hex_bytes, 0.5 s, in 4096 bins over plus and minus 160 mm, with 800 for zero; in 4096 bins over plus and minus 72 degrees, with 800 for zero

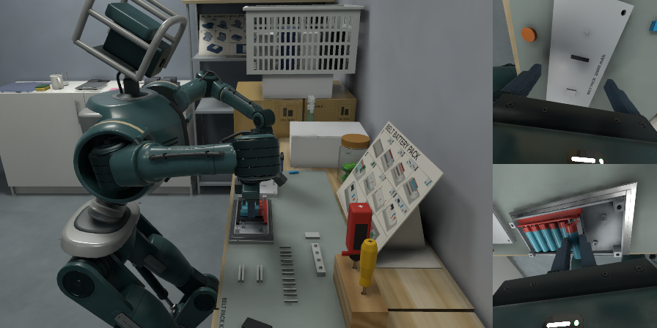R 8 577 1039, 1 96 27, -3 27 -96, 17. L 55 596 1341, 0 100 0, 100 0 -8, 110. Base. Camera 643, 0 38 92, 100 1 0

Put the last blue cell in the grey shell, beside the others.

80C83B8D9800800800E71800800800800800800002800800800
